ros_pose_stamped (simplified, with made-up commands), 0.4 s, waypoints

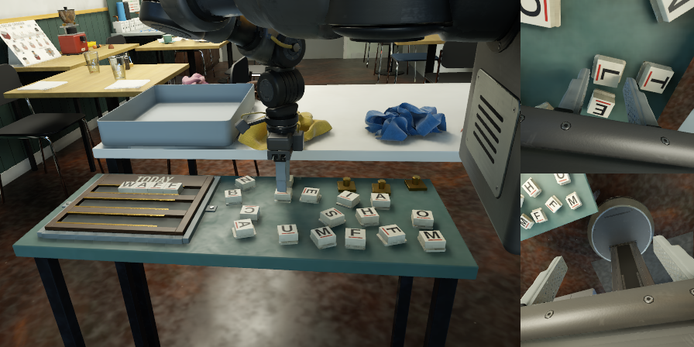R 315 42 330, 0 0 -100, 0 -100 0, 110. L 490 439 45, 0 0 -100, 100 6 0, 44. Base. Camera -294 274 437, 87 24 -42, 25 -97 -5
right_pose: {position: {x: 0.3149, y: 0.0423, z: 0.3302}, orientation: {x: 1.000, y: 0.000, z: 0.000, w: 0.000}}
right_gripper: {position: 0.1100}
left_pose: {position: {x: 0.4902, y: 0.4390, z: 0.0446}, orientation: {x: 0.686, y: 0.728, z: 0.000, w: 0.002}}
left_gripper: {position: 0.0437}
base: {forward: 0.0000, left: 0.0000, turn_left: 0.000}

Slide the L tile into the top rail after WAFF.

right_pose: {position: {x: 0.3151, y: 0.0420, z: 0.3303}, orientation: {x: 1.000, y: 0.000, z: 0.000, w: 0.001}}
left_pose: {position: {x: 0.4908, y: 0.4399, z: 0.0233}, orientation: {x: 0.686, y: 0.727, z: 0.000, w: 0.002}}
base: {forward: 0.0001, left: 0.0000, turn_left: 0.000}
